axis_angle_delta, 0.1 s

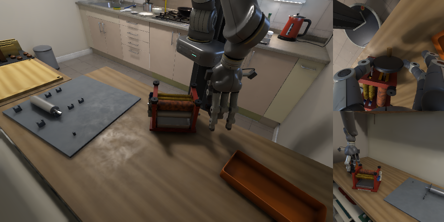R 319 397 122, -7 -11 -99, 47 87 -13, 76, tips 0 -51 176, 30 95 176, 0 48 178, -30 98 175. Base. Camera 745 682 480, -45 -62 -65, -84 54 7

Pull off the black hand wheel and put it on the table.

position: -0.7 3.5 0.7; rotation: 0.26 -0.01 0.97 17.6; gripper: 6.1; thumb: 0.0 3.2 -0.7; index: 0.0 0.0 0.0; middle: 0.0 -4.8 -1.5; ring: 0.0 0.0 0.0
base: 0.0 0.0 0.0
